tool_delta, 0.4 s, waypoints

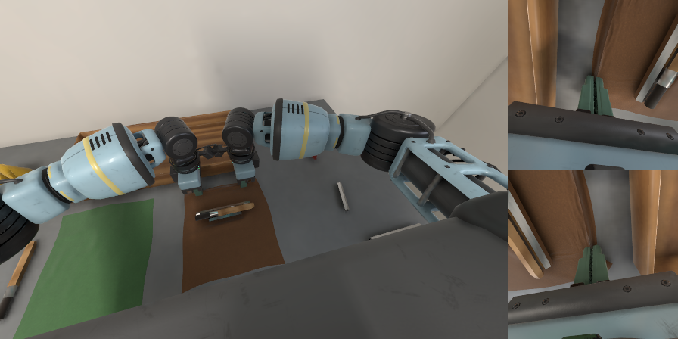R -35 486 336, -1 100 0, -24 0 97, 2. L -166 486 306, 0 100 0, 23 0 -97, 2. Base. Head -14 52. Camera 499, 0 78 62, 100 0 0

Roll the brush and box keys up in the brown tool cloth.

R500496484500500500501 L500505484500500500501 B500500500
